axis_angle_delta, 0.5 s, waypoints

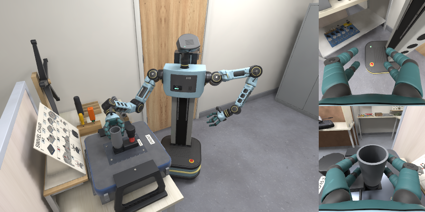R 667 -334 978, 81 49 -31, 52 -85 0, 51, tips 18 -33 130, 19 35 131, -19 35 131, -19 -32 131. L 146 230 748, -5 -80 -60, -100 7 0, 59, tips 19 38 131, 19 -37 131, -19 -37 131, -19 37 131. Base. Camera 1390 50 1635, -84 -16 -52, -17 98 -2

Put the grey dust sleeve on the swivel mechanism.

right position: 0.0 -0.1 -1.1; rotation: 0.55 -0.84 0.00 0.7; gripper: 3.7; thumb: 0.0 2.1 -0.6; index: 0.0 -3.4 -1.1; middle: 0.0 -3.4 -1.1; ring: 0.0 3.1 -1.0
left position: 0.0 0.0 0.0; rotation: 0.67 0.13 0.73 0.6; gripper: 6.0; thumb: 0.0 0.0 0.0; index: 0.0 -0.1 0.0; middle: 0.0 0.0 0.0; ring: 0.0 0.0 0.0
base: 0.0 0.0 0.0
